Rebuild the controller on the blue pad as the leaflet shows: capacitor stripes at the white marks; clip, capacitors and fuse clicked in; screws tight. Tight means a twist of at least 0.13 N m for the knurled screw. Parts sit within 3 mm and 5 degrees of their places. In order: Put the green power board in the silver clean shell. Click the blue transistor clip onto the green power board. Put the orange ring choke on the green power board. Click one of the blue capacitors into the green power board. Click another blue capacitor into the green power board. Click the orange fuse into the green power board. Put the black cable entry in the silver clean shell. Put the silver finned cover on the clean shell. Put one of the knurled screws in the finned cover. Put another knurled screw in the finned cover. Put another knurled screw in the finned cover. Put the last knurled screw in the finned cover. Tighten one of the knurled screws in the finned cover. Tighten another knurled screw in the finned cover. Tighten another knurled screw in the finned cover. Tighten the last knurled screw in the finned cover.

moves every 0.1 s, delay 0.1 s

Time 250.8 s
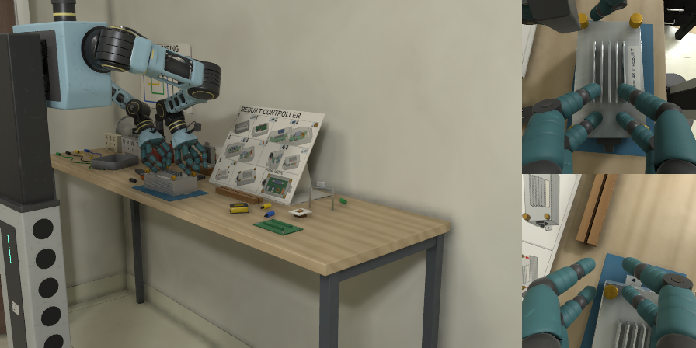C512 R446590718541587473443501418028t519478631i519522631m481523631r481477631e459517670 L414592735540582459427501432017t518516631i519484631m481485631r481516631e331508783

R500502502500453500500
R500501501500471500500
Lm500496501
hold
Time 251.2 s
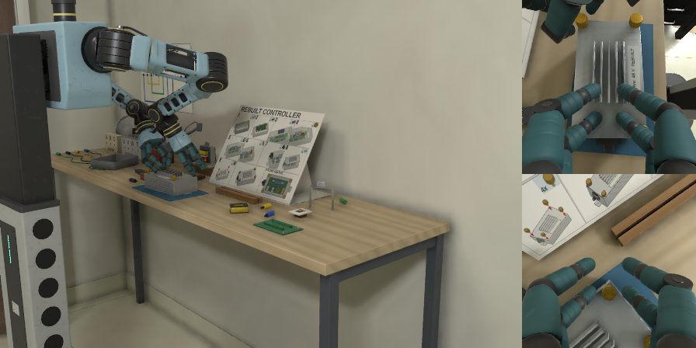C512 R446591720550587504507500400028t519478631i519522631m481523631r481477631e465511665 L414592735540582459427501432017t518516631i519484631m481484631r481516631e331508783

hold
hold
Rm500493500r500508500
Rm500484495r500516495 Lm500496501
Rm500483494r500517494
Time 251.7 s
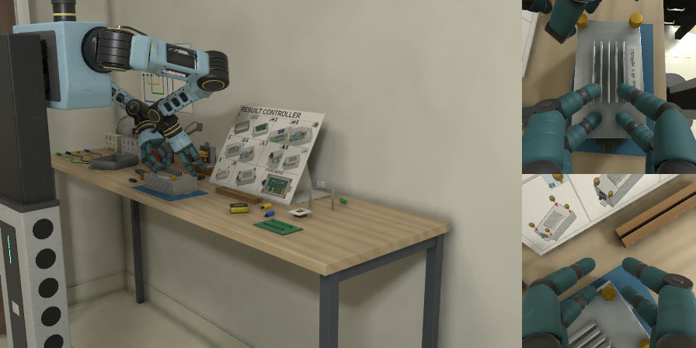C512 R446591720550586508515500401028t519478631i519522631m481522631r481478631e465511665 L414592735539582459427501432017t518516631i519484631m481484631r481516631e331508783

Rm500483493r500517493
R499500500m500484493r500517493 Lr500512504
Rm500484492
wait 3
R499500499500512501500 Lm500496502
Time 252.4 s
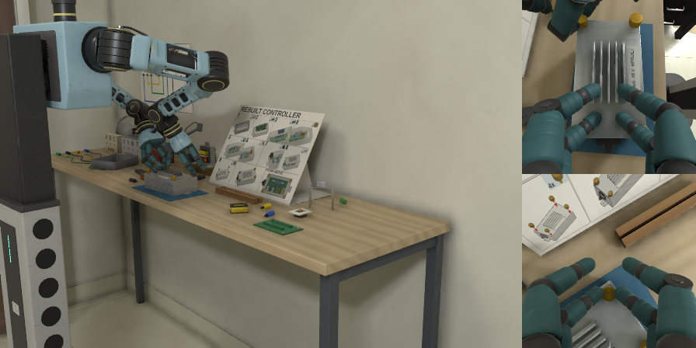C512 R446591720550586508515500401028t519478631i519522631m481514629r481486629e465511665 L414592735539582458427500432017t518516631i519484631m481484631r481516631e331508783

R499500498500525501500
R499500497500545500500
R498500496500559500500
R497500495499569500500 Lm500495502r500513504
